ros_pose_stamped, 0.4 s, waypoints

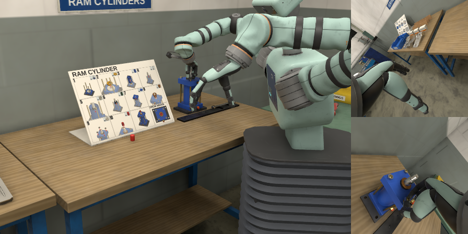R 416 -425 163, 0 0 -100, -49 -87 0, 3, tips 16 27 90, 15 48 91, 5 38 53. L 328 436 308, 0 0 -100, -94 -35 0, 81, tips 13 10 103, 18 -89 104, 3 -90 105. Base. Camera 346 1295 576, 8 -94 -33, -100 -9 1
right_pose: {position: {x: 0.4162, y: -0.4248, z: 0.1627}, orientation: {x: 0.968, y: -0.252, z: 0.000, w: 0.000}}
right_gripper: {position: 0.0033}
right_thumb: {thumb_x: 0.0160, thumb_y: 0.0270, thumb_z: 0.0904}
right_index: {index_x: 0.0153, index_y: 0.0482, index_z: 0.0913}
right_middle: {middle_x: 0.0055, middle_y: 0.0376, middle_z: 0.0531}
left_pose: {position: {x: 0.3283, y: 0.4362, z: 0.3084}, orientation: {x: -0.821, y: 0.571, z: 0.000, w: 0.001}}
left_gripper: {position: 0.0806}
left_thumb: {thumb_x: 0.0127, thumb_y: 0.0103, thumb_z: 0.1033}
left_index: {index_x: 0.0178, index_y: -0.0890, index_z: 0.1043}
left_middle: {middle_x: 0.0034, middle_y: -0.0895, middle_z: 0.1052}
base: {forward: 0.0000, left: 0.0000, turn_left: 0.000}

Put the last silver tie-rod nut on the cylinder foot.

right_pose: {position: {x: 0.4161, y: -0.4244, z: 0.1598}, orientation: {x: 0.968, y: -0.252, z: 0.001, w: 0.000}}
right_gripper: {position: 0.0000}
right_thumb: {thumb_x: 0.0168, thumb_y: 0.0353, thumb_z: 0.0870}
right_index: {index_x: 0.0166, index_y: 0.0404, index_z: 0.0866}
right_middle: {middle_x: 0.0055, middle_y: 0.0377, middle_z: 0.0531}
left_pose: {position: {x: 0.3283, y: 0.4367, z: 0.3082}, orientation: {x: -0.818, y: 0.575, z: 0.000, w: 0.000}}
